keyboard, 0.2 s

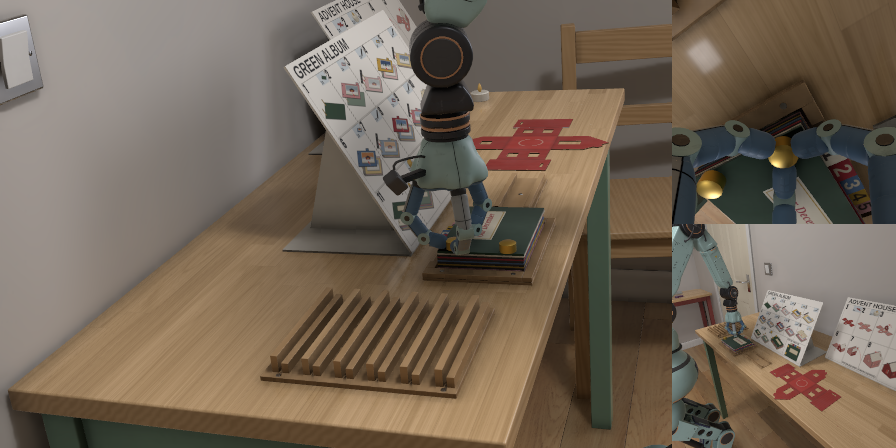R 97 470 1112, 0 100 0, -16 0 99, 15, tips 0 -16 131, 14 7 131, -14 8 131. Base. Camera 503, -4 35 93, 99 11 0

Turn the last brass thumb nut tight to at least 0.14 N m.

> e26 x15
